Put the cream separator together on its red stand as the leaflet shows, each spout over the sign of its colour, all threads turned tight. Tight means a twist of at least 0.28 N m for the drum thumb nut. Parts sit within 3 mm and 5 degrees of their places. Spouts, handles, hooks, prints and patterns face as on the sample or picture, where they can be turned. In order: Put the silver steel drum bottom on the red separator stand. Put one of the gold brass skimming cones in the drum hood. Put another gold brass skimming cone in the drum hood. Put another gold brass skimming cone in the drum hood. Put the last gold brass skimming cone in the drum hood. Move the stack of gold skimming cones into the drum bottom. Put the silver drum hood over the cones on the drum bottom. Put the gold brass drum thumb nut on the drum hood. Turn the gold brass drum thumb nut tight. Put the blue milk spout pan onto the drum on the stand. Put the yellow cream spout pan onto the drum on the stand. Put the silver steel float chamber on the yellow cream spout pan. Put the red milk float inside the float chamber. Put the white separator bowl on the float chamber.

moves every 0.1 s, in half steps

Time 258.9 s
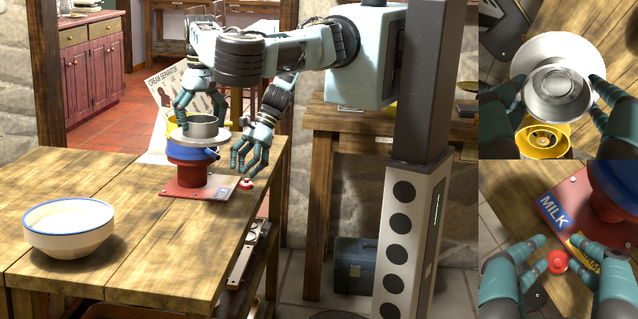C519 R507641644459584464433499574028t518477631i519522631m481522631r481478631e562558723 L479594605500600500408500462073t520543631i519454631m481454631r481544631e502545530

L478442632
L477470647
L478494650
L478508645
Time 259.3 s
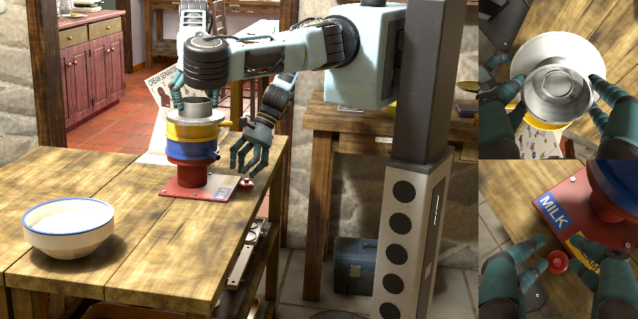C519 R507641644459584464433499574028t518477631i519522631m481522631r481478631e562558723 L475589627501600499407501462073t520543631i519454631m481454631r481544631e486550551

L483516626
L485516605
L489510579
L493506557
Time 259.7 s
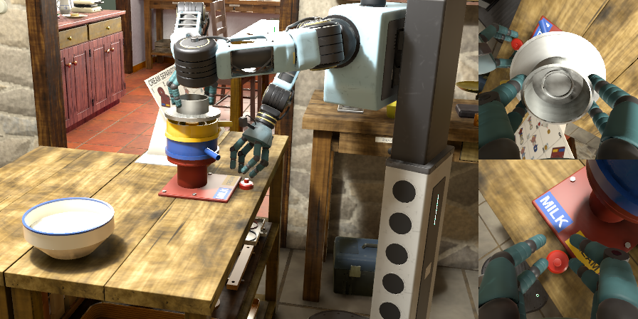C519 R507641644459584464433499574028t518477631i519522631m481522631r481478631e562558723 L472592644501600499407501462073t520543631i519454631m481454631r481544631e480553569

L495502534
hold
L501496506
hold
hold
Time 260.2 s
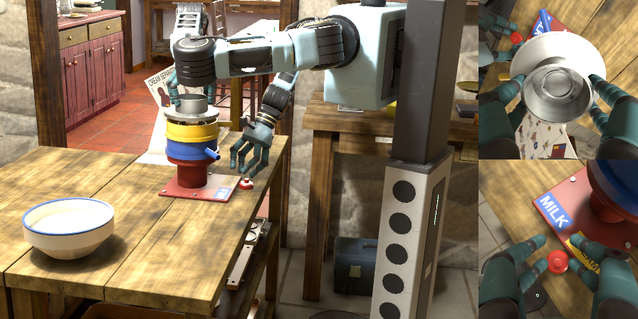C519 R507641644459584464433499574028t518477631i519522631m481522631r481478631e562558723 L471592647500600500407500462073t520543631i519454631m481454631r481544631e480554573

L504502501
L504508501
L506514499
L504518498
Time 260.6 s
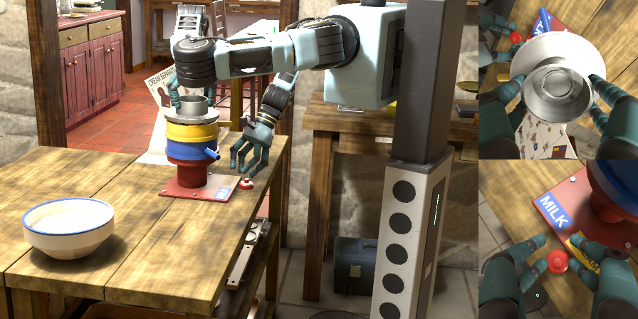C519 R507641644459584464433499574028t518477631i519522631m481522631r481478631e562558723 L471594647500600500407500462073t520543631i519454631m481454631r481544631e480554572

L504518498
L503514500
L503510500
L504506501
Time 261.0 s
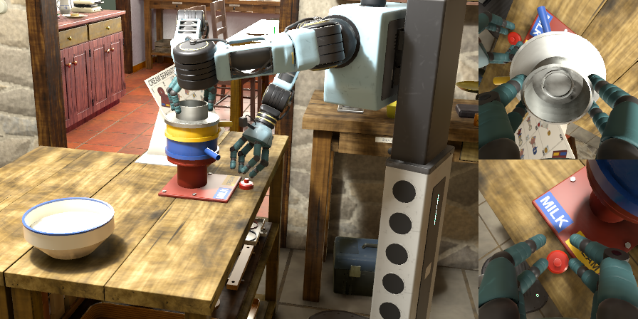C519 R507641644459584464433499574028t518477631i519522631m481522631r481478631e562558723 L471597647500600500407500462073t520543631i519454631m481454631r481544631e480555572

hold
hold
hold
R504508501498498499500t500502500i500497500m500498500r500502500 Lt499481498i501530496m501530496r501470495
R506518502t500507498i500490497m500491497r500509497 Li501530496m501530496r501470495
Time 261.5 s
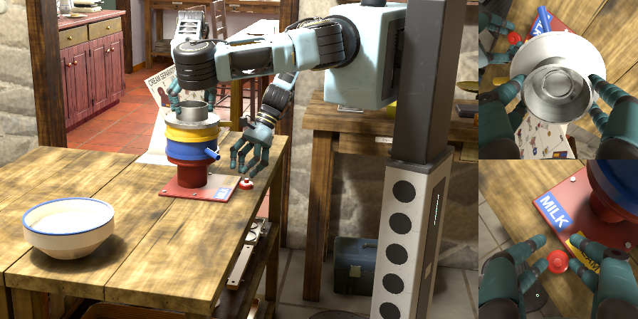C519 R507641644459584464433500574028t518478631i519522631m481522631r481478631e562558723 L471598647500600500407500462073t520543631i519454631m481454631r481544631e480556572

R506524502t500503499i500496499m500497499r500503499 Li501530496m501530496r501470495
R504522501t500508498i500489497m500489497r500511497 Li501530497m501530497r501470496
R504518501t500501500i500499500m500499500r500501500 Li501530497m501530497r501470496
R503512500t500506499i500491498m500491498r500509498 Li501530497m501530497r501470496
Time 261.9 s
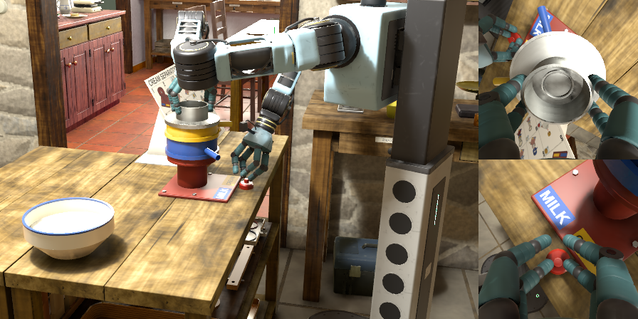C519 R508645644460584463432500574012t518485630i519513629m481514629r481487629e562561722 L471598647500600500407500462073t519543631i519454631m481454631r481544631e480556572

Rt500497501i500505502m500504502r500495502 Li501530497m501530497r501470496
Rm500505502 Li501531497m501530497r501470496
Rm500506503r500494503 Li501531496m501530497r501470496
Rr500497501 Li501531496m501530497r501470496
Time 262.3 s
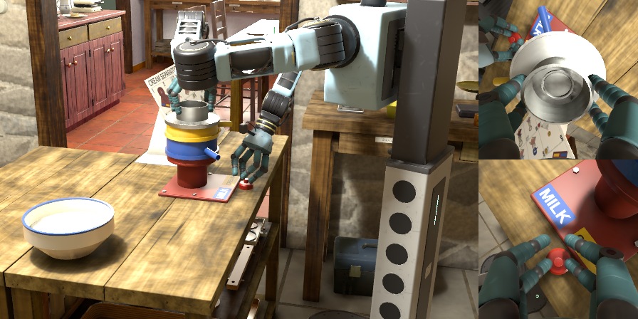C519 R508646644460584463432500574018t518482630i519516631m481517631r481483631e562561722 L471598647500600500407500462073t519543631i519454631m481454631r481544631e480556572

Rm500501501 Li501531496m501530497r501470496
Li501530496m501530497r501470496
Rt500504500i500496500m500494499r500505500 Li501530496m501530497r501470496
Rm500494499 Li501530496m501530497r501470496
Ri500495500m500494499r500505500 Li501531496m501530497r501470496
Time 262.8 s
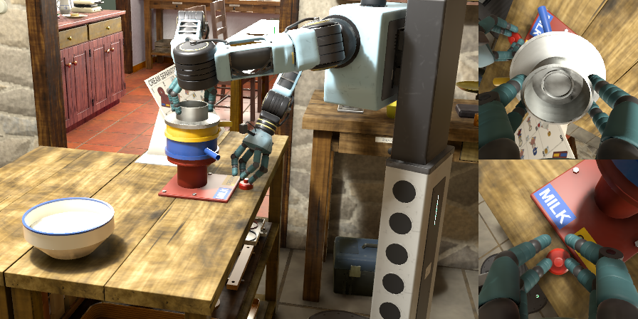C519 R508646644460584463432500574014t518485631i519515631m481516631r481484631e562561722 L471598647500600500407500462073t519543631i519454631m481454631r481544631e480556572

Rt500504501i500495500m500499500r500501500 Li501530496m501530497r501470496
Ri500495500 Li501530496m501530497r501470496
Rt500504500i500495500m500501500r500499500 Li501530496m501530497r501470496
Rt500506500i500495500 Li501530496m501530497r501470496
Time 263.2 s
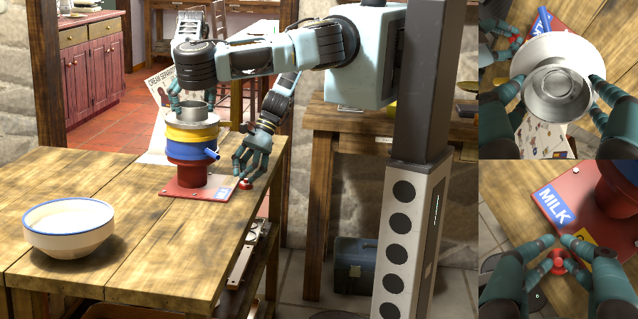C519 R508646644460584463432500574005t518489631i519510631m481514631r481485631e562561722 L471598647500600500407500462073t519543631i519454631m481454631r481544631e480556572

Rt500506500i500495500 Li502530496m502530497r501470496
Rt500505500i500496500 Li502530496m502530497r502470496
Rt500502499i500496499m500495499r500506499 Li502530496m502530497r502470496
Rt500503498i500494497m500493498r500508498 Li502530496m502530497r502470496
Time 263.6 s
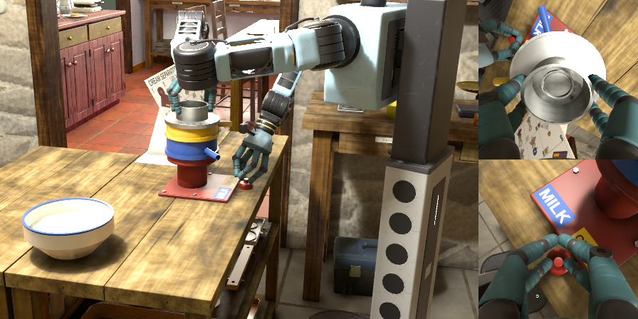C519 R508646644460584463432500574000t518493632i519507632m481514631r481485631e562561722 L471598647500600500407500462073t519543631i519454631m481454631r481544631e480556572

Rt500503498r500508498 Li502530496m502530497r502470496
Li502530496m502530497r502470496
Ri500495498 Li502530496m502530497r502470496
Li502530496m502530497r502470496
Li502530496m502530497r502470496
Li502530496m502530497r502470496
R503496500 Li502530496m502530497r502470496
R503494500 Li502530496m502530497r502470496
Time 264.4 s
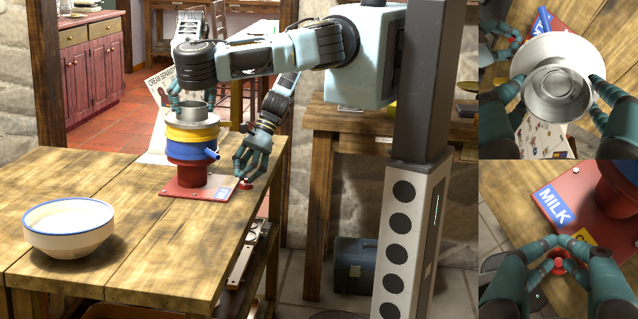C519 R508646644460584463432500574000t518493631i519506631m481513631r481487631e562561722 L471598647500600500407500462073t519543631i519454631m481454631r481544631e480556572

R503490500i500496498 Li502530496m502530497r502470496
R503488502 Li502530496m502530497r502470496
Li502530496m502530497r502470496
Rt500502499 Li502530496m502530497r502470496
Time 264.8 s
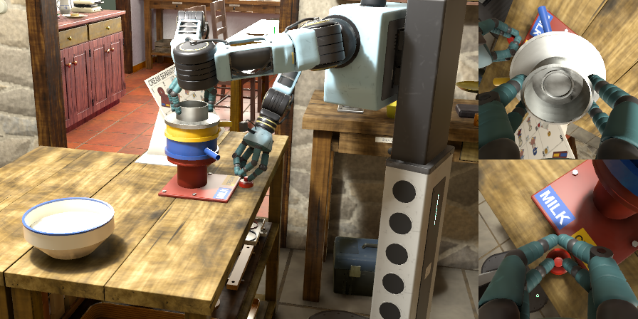C519 R508644644460584463432500574000t518493631i519506631m481513631r481487631e563560723 L471598647500600500407500462073t519543631i519454631m481454631r481544631e480556572

Li502530496m502530497r502470496
R503498500 Li502530496m502530497r502470496
Li502530496m502530497r502470496
L502500501t499486500i501523499m501523499r501477498
Lt500495500i500508500m500508500r500492500
Lt500501500i500499500m500499500r500501500
L503500500t500503500i500497500m500497500r500503500
Lt500505500i500495500m500495500r500505500
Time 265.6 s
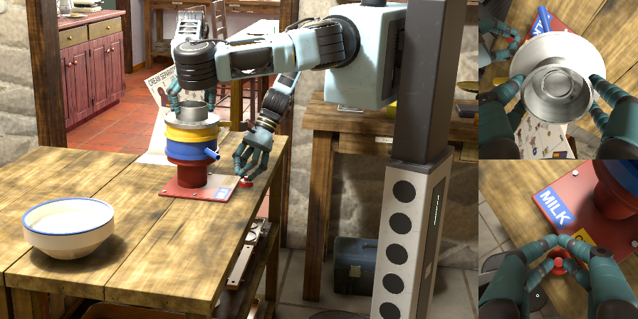C519 R508644644460584463432500574000t518493631i519506631m481513631r481487631e563560723 L471598647500600500407500462077t519545631i519452631m481451631r481546631e480556572

Lt500510500i500492500m500492500r500508500
Lt499508500i500494500
Lt499504500i500498500m500499500r500504500
hold
L503496500t500499500
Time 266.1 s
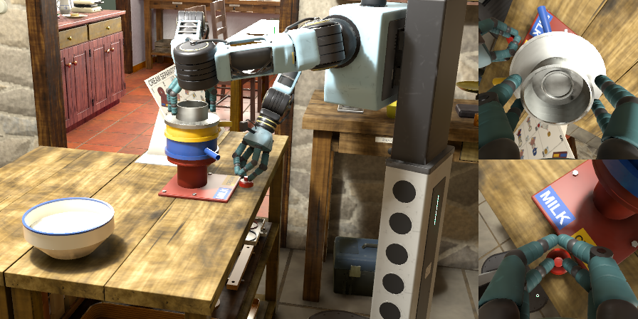C519 R508644644460584463432500574000t518493631i519506631m481513631r481487631e563560723 L471598647500600500407500462091t519554631i519446631m481446631r481553631e480556572

L503494500
Rt500502499i500497498 L503490500
R503496500 L503486500
R503480500 L504472501
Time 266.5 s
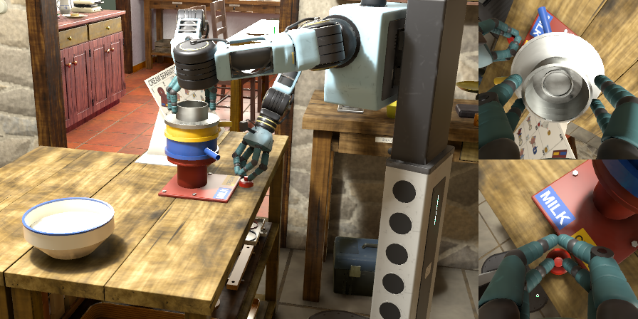C519 R508644644460584463432500574000t518493631i519506630m481513631r481487631e563560723 L471596647500600500407500462091t519553631i519446631m481447631r481553631e480555572

R503458500e496468505 L503456500
R500430497500502500500e496446509 L501438496499502502500
R496404495500504500500 L498430489499504502500e496460502
R491378489500506500500 L492436470498506503500e500456480
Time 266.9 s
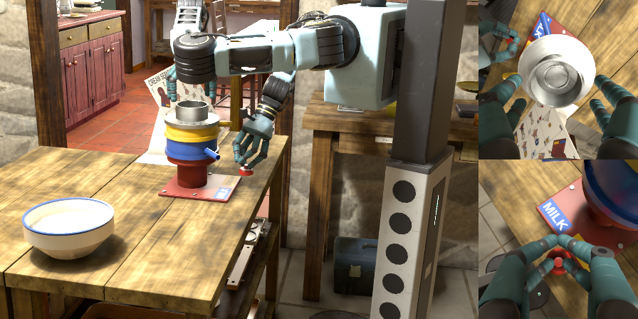C519 R507633644460584464433500575000t518493631i519506630m481513631r481487631e562554724 L471587646500600500407500463091t519553631i519446631m481447631r481553631e480552572

R486358482500508500500 L485452449498508506500e504460461
R476344472500508500500 L477478424497512508500e513478435
R465338462500508500500 L469502400497514508500
R453340453500510500500 L462526379497520510500
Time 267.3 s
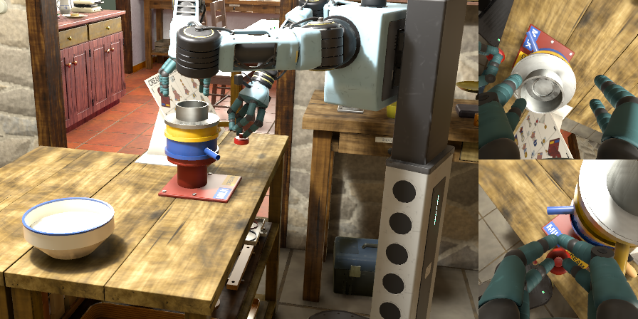C519 R503608640458584466437500578000t518493631i519506630m481513631r481487631e561539723 L467584634496600499405496469091t519553631i519446631m481447631r481553631e481547563

R440346446500510500500 L457544365495524514500
R426360449500510500500 L456558357495526516500
R415374453499510502500 L456566354494528518500
R411400470499508502500 L456570354496530519500
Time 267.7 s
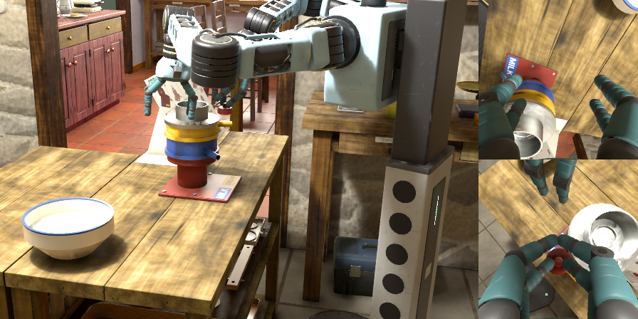C519 R490586632456584468442500581000t518493631i519506630m481513631r481487631e557529714 L459594611487599499402487484091t519553631i519446631m481447631r481553631e491548543

R409428488499508502500 L454572355496532519500
R414458516499506502500 L454574355497532520500
R419484543499506502500 L456574354497532520500
R432504562 L456574354499532522500
